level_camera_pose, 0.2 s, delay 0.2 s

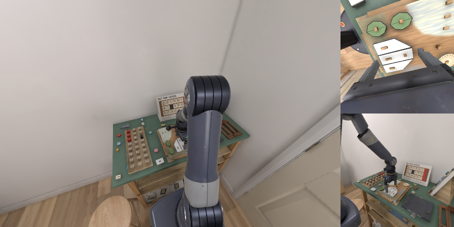R 72 639 459, 0 100 0, -38 0 93, 110. Base. Camera 702, 0 65 76, 100 0 0
R518660365500600500462500593110 B500500500

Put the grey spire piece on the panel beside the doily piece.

R501658372498600504440496580110
